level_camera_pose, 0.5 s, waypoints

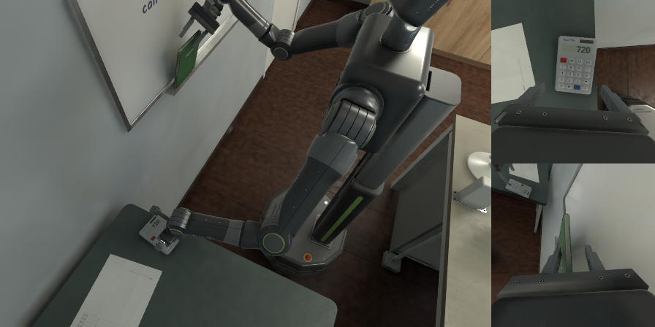R -175 664 970, -63 64 -44, -77 -53 36, 46. L -215 1031 346, -33 94 11, 53 9 84, 110. Camera 1113, 5 84 54, 100 -6 0
R456666492437564456423447536046 L446758336467594511553509584110

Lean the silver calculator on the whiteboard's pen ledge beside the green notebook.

R452664494418549468443422526046 L447758334474595517556500583110
